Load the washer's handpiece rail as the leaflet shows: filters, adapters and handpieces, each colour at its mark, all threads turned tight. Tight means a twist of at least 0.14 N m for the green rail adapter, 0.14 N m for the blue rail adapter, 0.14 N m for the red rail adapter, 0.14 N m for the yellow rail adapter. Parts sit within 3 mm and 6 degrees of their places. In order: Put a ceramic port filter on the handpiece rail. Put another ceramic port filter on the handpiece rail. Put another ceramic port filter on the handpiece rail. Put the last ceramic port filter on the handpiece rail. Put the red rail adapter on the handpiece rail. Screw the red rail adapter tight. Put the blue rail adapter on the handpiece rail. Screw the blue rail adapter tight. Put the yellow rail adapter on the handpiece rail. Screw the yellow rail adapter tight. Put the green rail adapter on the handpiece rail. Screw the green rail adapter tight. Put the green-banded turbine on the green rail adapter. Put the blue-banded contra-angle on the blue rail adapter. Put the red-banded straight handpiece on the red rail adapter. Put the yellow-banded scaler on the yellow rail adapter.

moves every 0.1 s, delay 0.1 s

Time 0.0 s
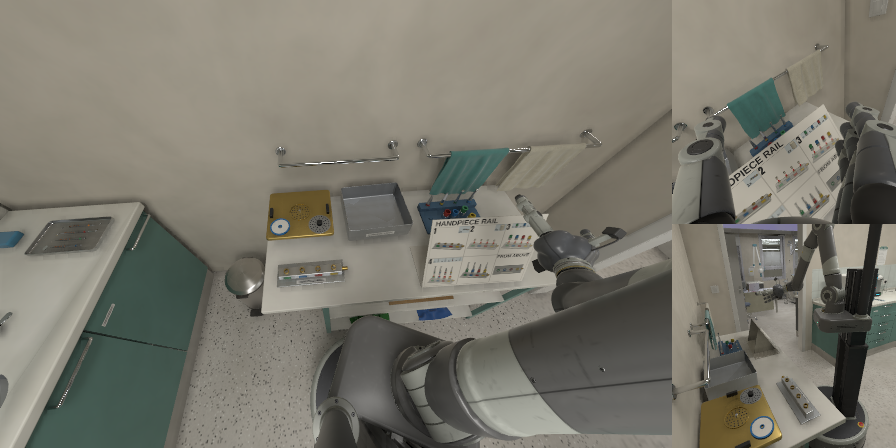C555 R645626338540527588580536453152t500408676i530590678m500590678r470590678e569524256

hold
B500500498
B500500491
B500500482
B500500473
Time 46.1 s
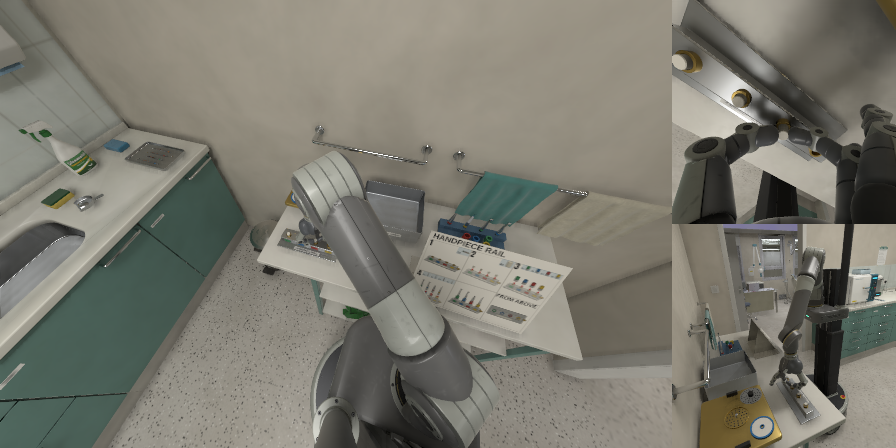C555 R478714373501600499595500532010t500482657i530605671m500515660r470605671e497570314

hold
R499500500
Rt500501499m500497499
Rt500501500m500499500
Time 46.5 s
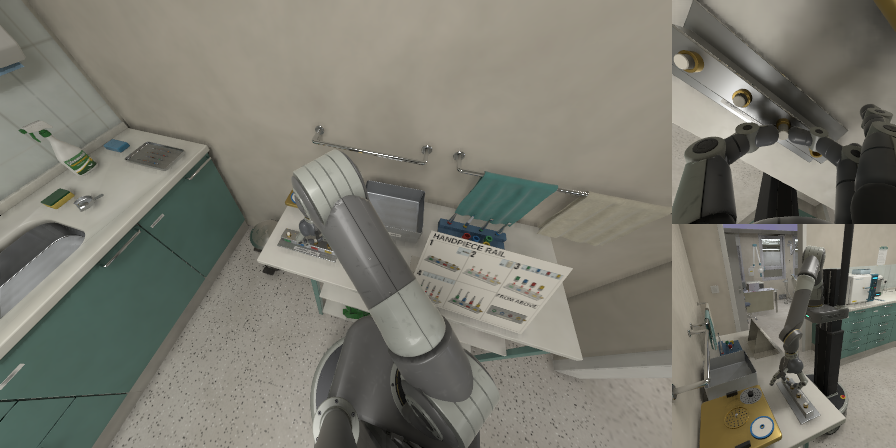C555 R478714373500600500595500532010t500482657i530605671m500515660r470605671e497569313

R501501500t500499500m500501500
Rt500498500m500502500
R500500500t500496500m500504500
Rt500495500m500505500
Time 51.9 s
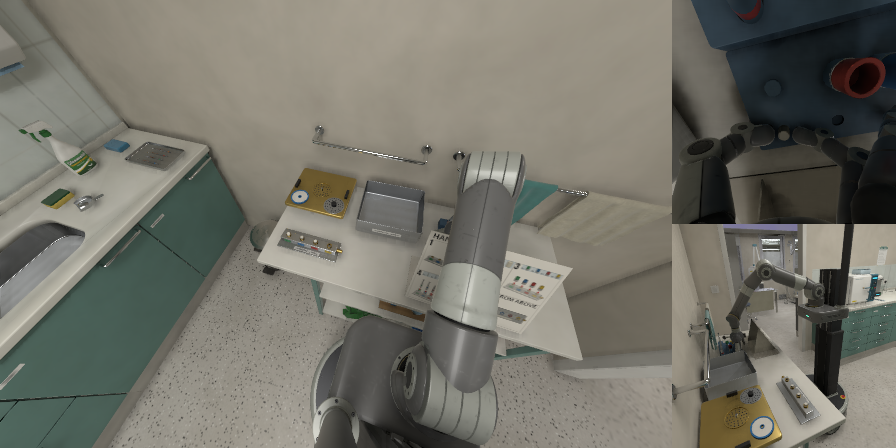C555 R624723372500600501585501447020t500477658i530625657m500520660r470624657e576579330

Rt500504500m500495500
Rt500504500m500495500
hold
Rt500500499i500499500m500498499r500499500
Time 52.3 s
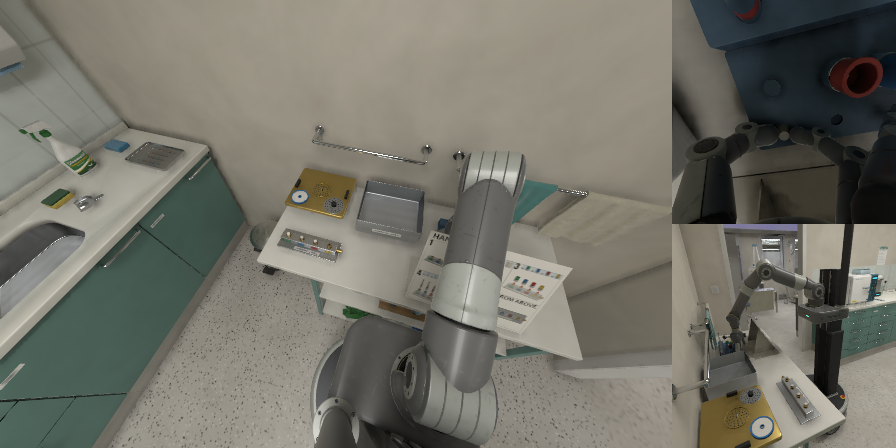C555 R624723372500600501585501447012t500481658i530625657m500517660r470624657e576579330

Rt500500498i500496504m500497498r500496504
Ri500493506r500493506
Rt500502499i500492506m500496499r500492506
Ri500492506r500492506
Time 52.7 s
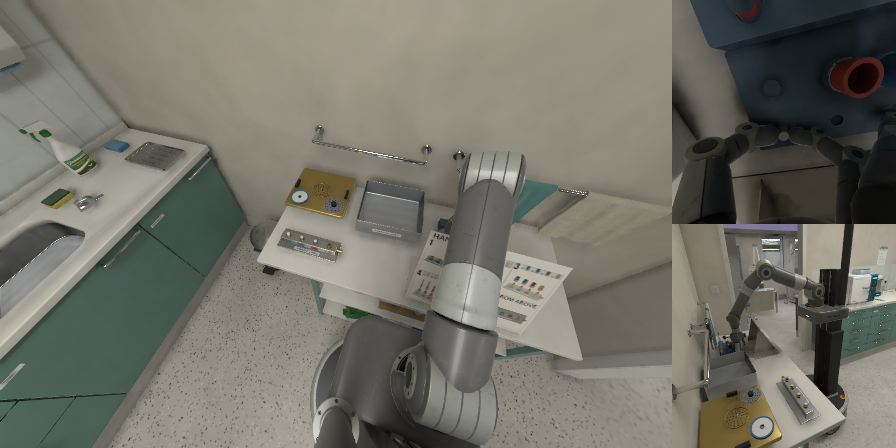C555 R624723372500600501585501447011t500481657i530621660m500515659r470620661e575579330

Ri500492506r500492506
Ri500492506r500492505
R499500500r500493505
R499493500
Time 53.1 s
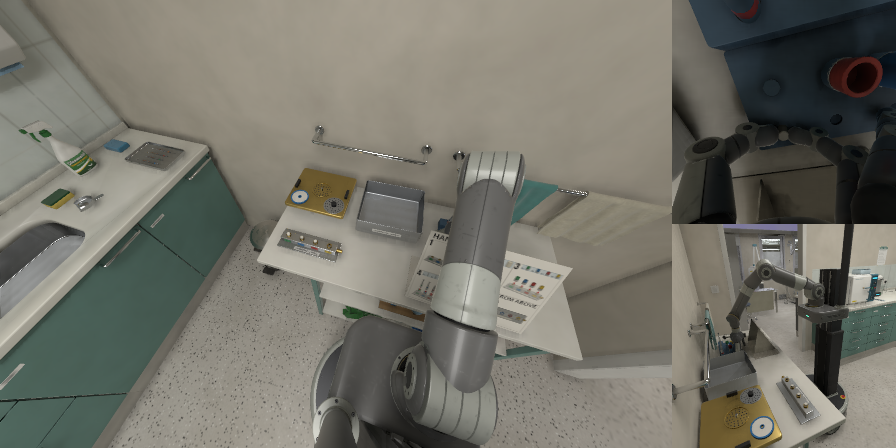C555 R625723372500600500585500447010t500482657i530619662m500515660r470611668e575579330

R498483501500499501500i500492506r500497502
R495473503i500492505
R490467507499497500500i500493505r500499500
R480463510499495501500
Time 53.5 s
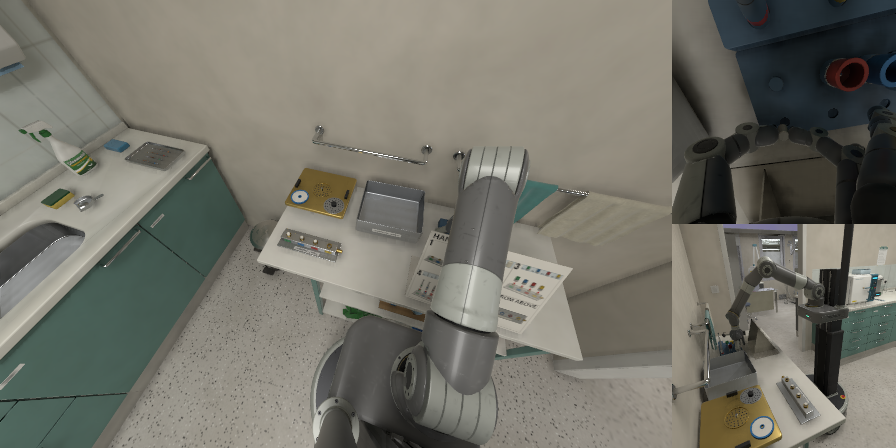C555 R623715373500600501585500448010t500482657i530610668m500515660r470606671e571572328

R471461513498493501500
R464462513498491501500
R458465512498490501500
R454470509497489501500
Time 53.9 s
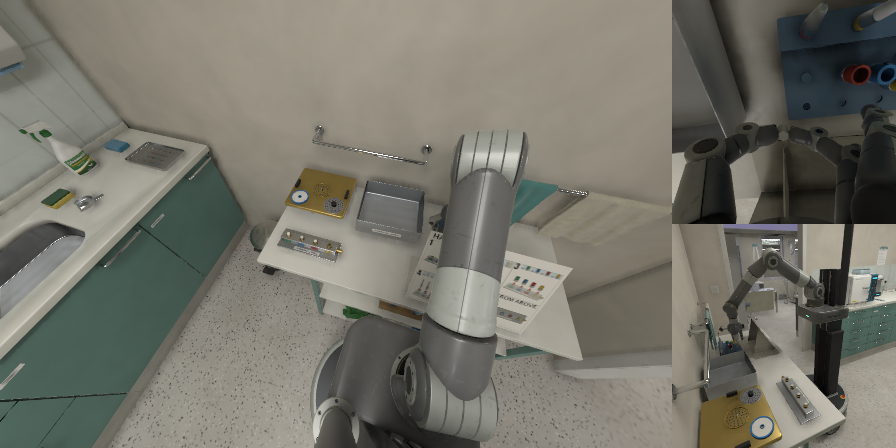C555 R612700377499600499590500456010t500482657i530606671m500515660r470606670e563563325

R451474507497489501500
R447479504497488501500
R446484501497488501500
R445488499497487501500
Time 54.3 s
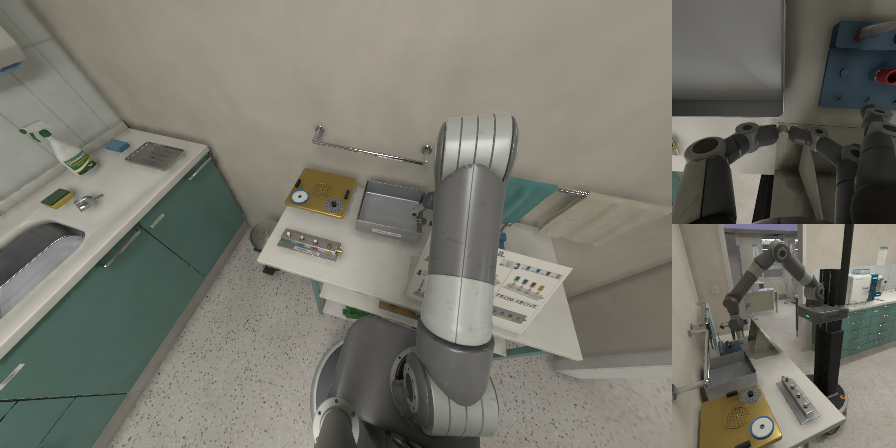C555 R590688380499600495596500472010t500482657i530606671m500515660r470606670e551555320

R444492498496487501500
R444497496496487501500
R444500494497487500500
R444503492497487500500
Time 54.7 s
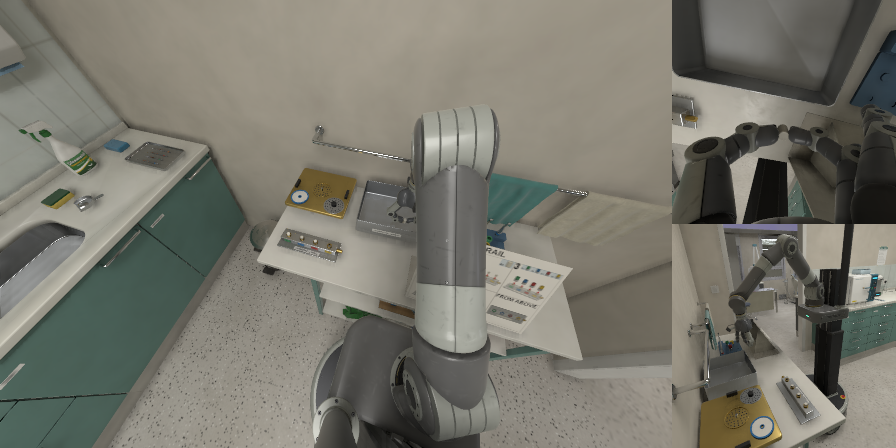C555 R563685378500600490600500494010t500482657i530606671m500515660r470606670e536550314

R444506491497488500500
R445510491497488501500
R446513491497488501500
R447515491497489500500
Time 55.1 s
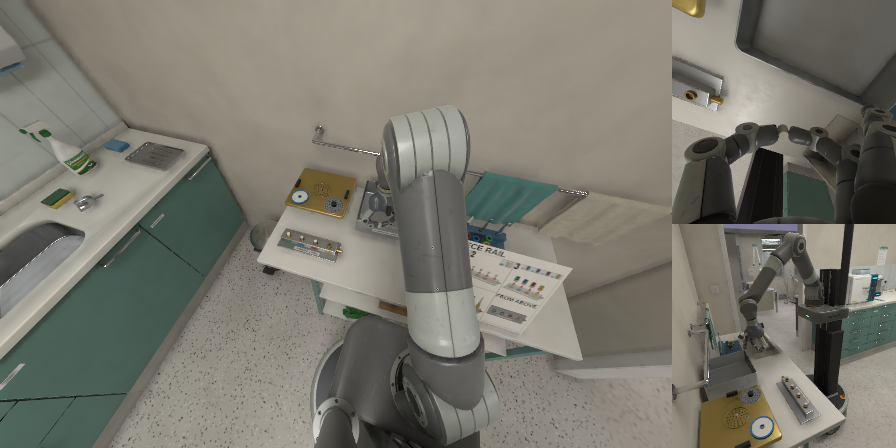C555 R538688374502599486599500513010t500482657i530606671m500515660r470606670e526551313

R447518492498490500500
R448520492498490500500
R449522492498491500500
R452523494499493500500
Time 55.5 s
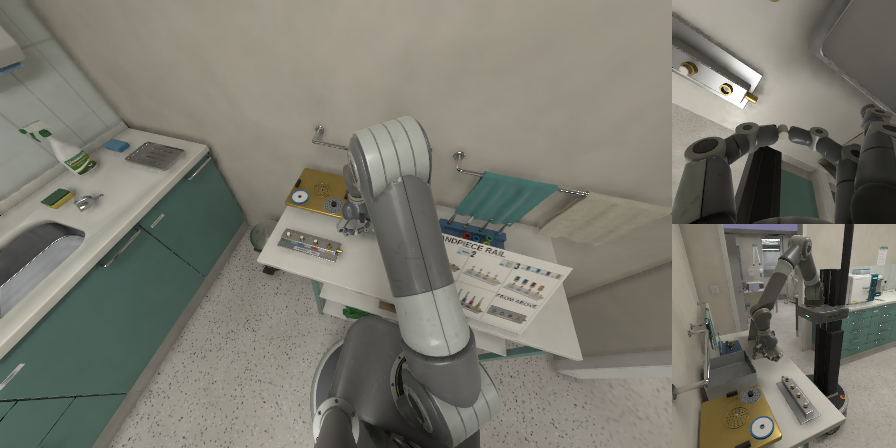C555 R515696371505598483596500529010t500482657i530606671m500515660r470606670e514558314

R456524494500494500500
R465523496500497500500i500501499m500496498r500499501
R472521497
R482518499
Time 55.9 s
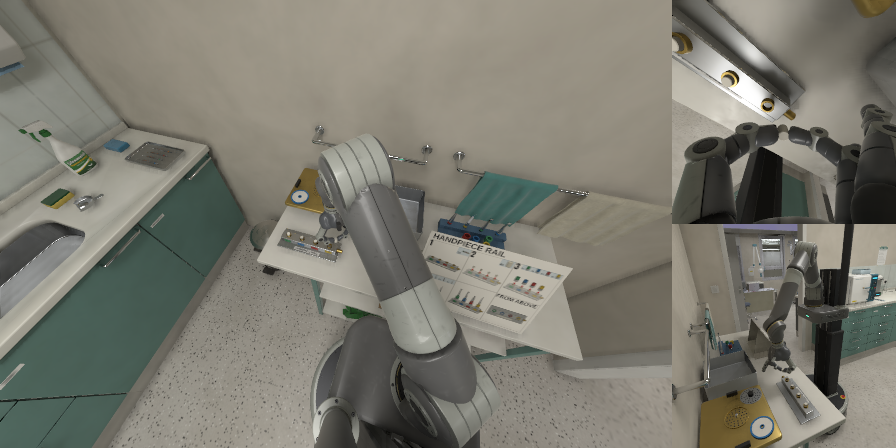C555 R497706369507598482594500535010t500482657i530606671m500515660r470606671e505566316

R491515500i500499500
R497509500
hold
hold
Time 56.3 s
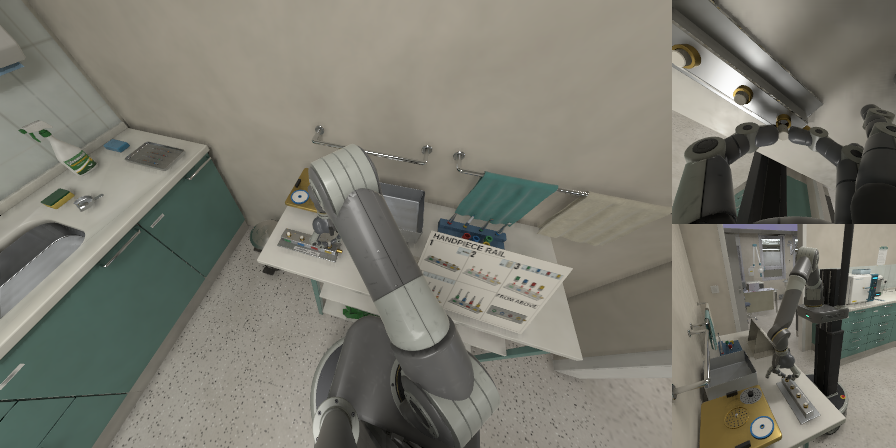C555 R493712368507598482594500535010t500482657i530605671m500515660r470605671e503569318

hold
R501501500
R501502500
R501503500
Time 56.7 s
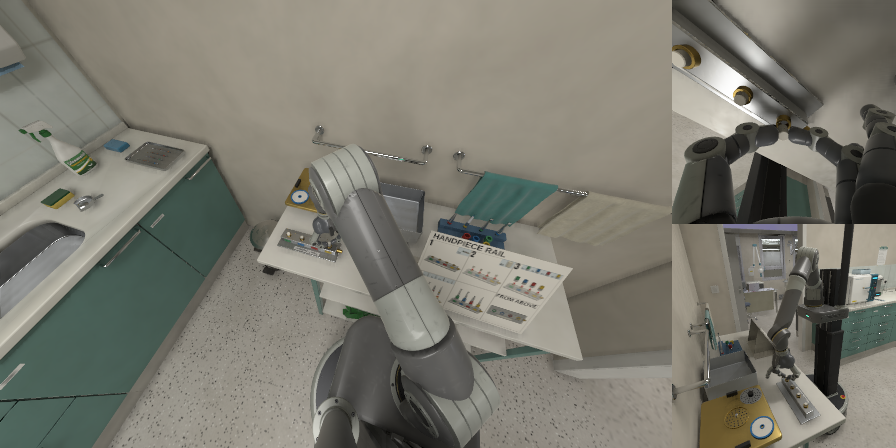C555 R493712368506598482594500535010t500482657i530605671m500515660r470605671e504569318

R500502500
R499501501
R499501502501499500500
R501501500504500501500
